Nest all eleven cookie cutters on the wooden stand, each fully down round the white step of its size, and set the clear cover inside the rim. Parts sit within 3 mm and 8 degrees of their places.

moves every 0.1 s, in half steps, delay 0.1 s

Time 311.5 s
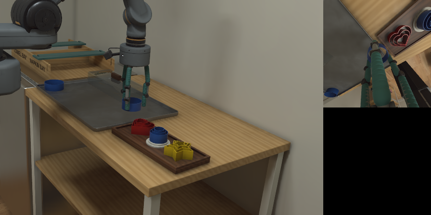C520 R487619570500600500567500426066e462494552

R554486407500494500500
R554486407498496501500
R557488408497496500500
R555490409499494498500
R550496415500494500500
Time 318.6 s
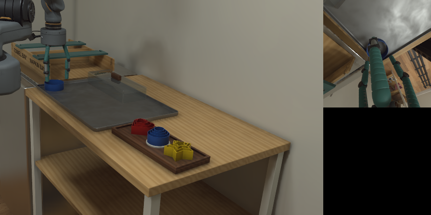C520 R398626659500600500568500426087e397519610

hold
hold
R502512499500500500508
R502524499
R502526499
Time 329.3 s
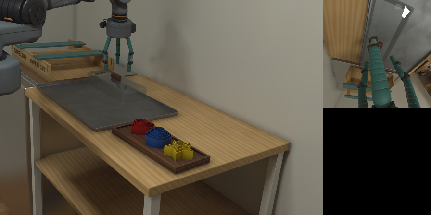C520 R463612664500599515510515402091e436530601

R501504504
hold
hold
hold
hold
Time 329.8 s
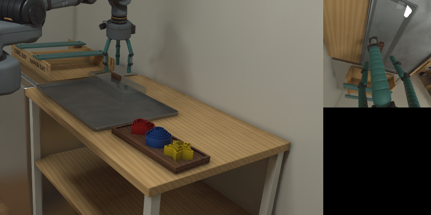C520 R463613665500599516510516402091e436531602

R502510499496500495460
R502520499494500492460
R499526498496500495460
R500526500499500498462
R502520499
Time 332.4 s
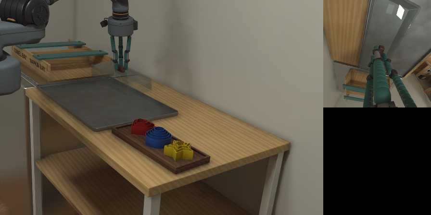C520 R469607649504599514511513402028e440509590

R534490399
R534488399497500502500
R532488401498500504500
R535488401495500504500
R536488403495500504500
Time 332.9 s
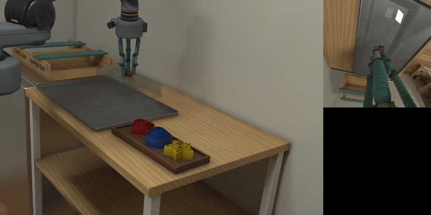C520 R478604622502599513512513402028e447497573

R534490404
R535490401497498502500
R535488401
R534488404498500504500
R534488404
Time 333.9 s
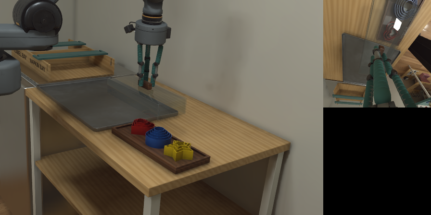C520 R497598568498600510514510401028e459487537

R534488404
R536492403498500501500
R535496401498500501500
R531506413498500501500
R525520435498500501500
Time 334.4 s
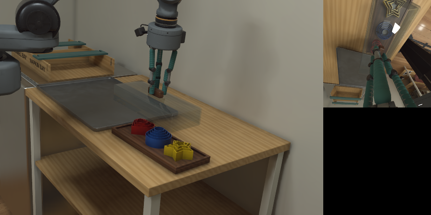C520 R506597542496600509514509401028e465487522

R515526460
R507522483
R501514494
R499508498
R500504500
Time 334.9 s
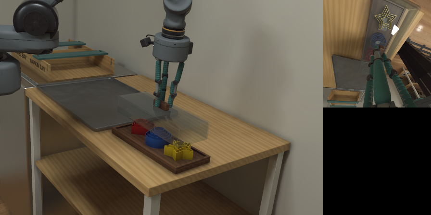C520 R509602534496600508514509401028e469490519

hold
hold
hold
R494498505504500495500
R490500507507500493500
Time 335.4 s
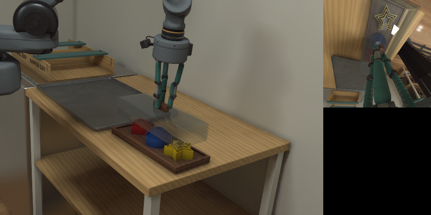C520 R509603534497600509514509401028e468489519

R489500505507500493500
R492498503506500495500
R494498502
R497500502502500499500
R497500502
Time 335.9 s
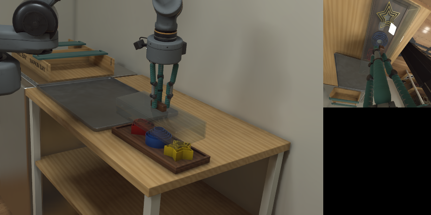C520 R507603535502599513515513402028e466487517

hold
hold
hold
R504498495502500496500
R506500491503498493500
R505500489504498495500
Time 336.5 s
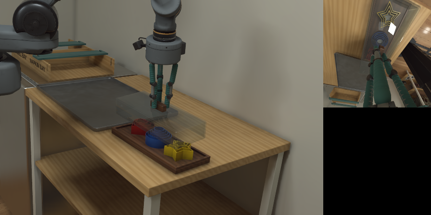C520 R507603535504599514515513402028e465486516

R501500492502500496500
R502498496
R502498499
R502498499
hold
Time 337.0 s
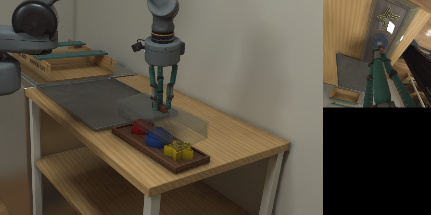C520 R508604534506599515516514402028e465486515

hold
hold
R503504500496500505500
R506512501493500510500
R506524501489500513500
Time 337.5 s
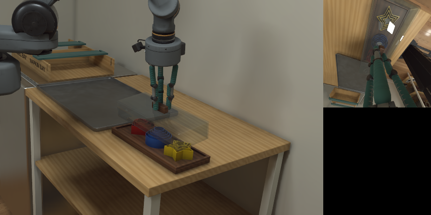C520 R508604533504599514516513402028e467488517

R504532499488500511500
R502534499492500506500
R499534498
R499528498
R498522501
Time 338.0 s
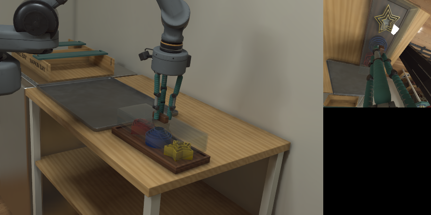C520 R509613533497600507515507401028e474495521

R500514500
R500510500
R500506500
R500504500
hold
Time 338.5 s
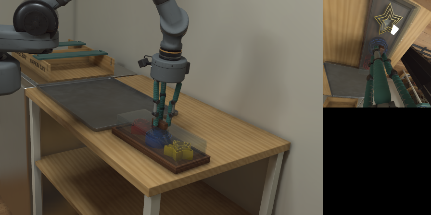C520 R509617533497600507515508401028e476497521

R500502500500500500500
hold
hold
R500502500500500500520
hold
hold
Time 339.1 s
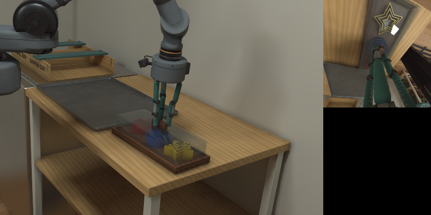C520 R509617533496600507515507401035e476497521

hold
hold
hold
R500498500
R500484500
R500466500
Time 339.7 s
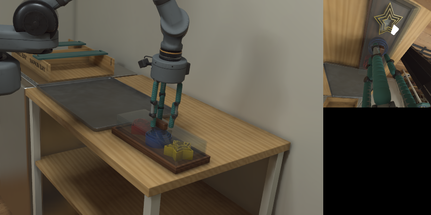C520 R509617533496600507515507401048e475496521

R496444498
R489428498
R473424493
R456428490
R449440487
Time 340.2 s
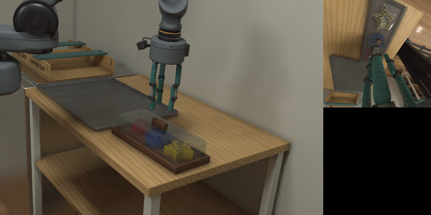C520 R505600532497600507515508401048e462485518

R449454487
R459470490
R473482493
hold
R496500498
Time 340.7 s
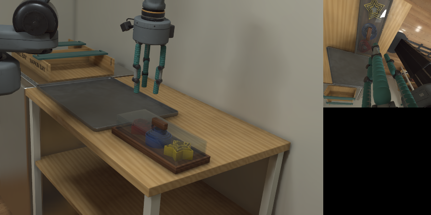C520 R494590530497600507515508401048e452479515

hold
R500500500
hold
hold
hold
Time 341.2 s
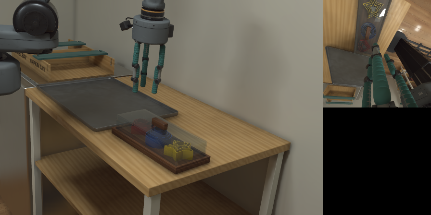C520 R494590530496600507515507401048e452479515

hold
hold
hold
hold
hold
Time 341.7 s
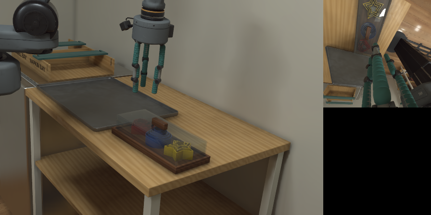C520 R494590530496600507515508401048e452479515

done
